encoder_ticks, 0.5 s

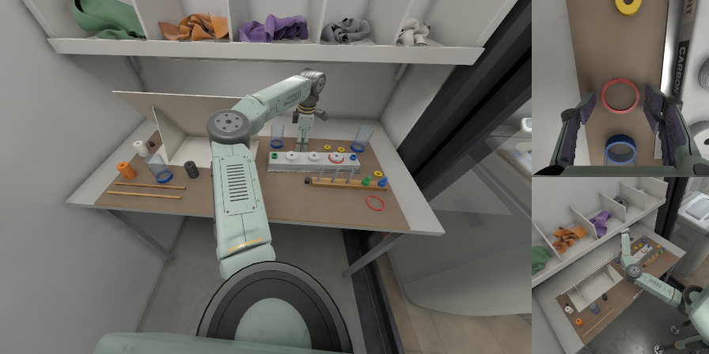R joints -25 100 93 65 79 91 50, 858 -92 828, 0 0 -100, -100 0 0, 70. Torso joints 578. Base. Head 5 49. Camera 234 6 1305, 66 5 -75, 8 -100 0
1767,3189,3108,2793,2949,3089,2611,70,578,0,0,2048,2101,2604

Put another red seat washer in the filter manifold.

1766,3185,3109,2795,2952,3084,2610,50,578,0,0,2048,2101,2604
